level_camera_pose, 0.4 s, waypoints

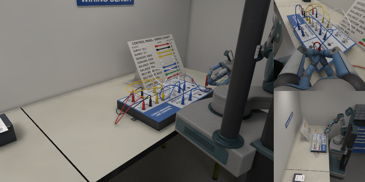R 381 399 1018, -82 57 -8, 27 50 82, 5, tips 0 -15 155, 12 0 154, 0 9 153, -8 0 152. Base. Camera 1317, 0 41 91, 100 0 0
R595600504418557492527550582005t500500500i500500500m500500500r500500500 B500500500

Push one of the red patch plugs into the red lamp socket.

R595601504418557492527550582000t500509495i487500492m500490494r508500495
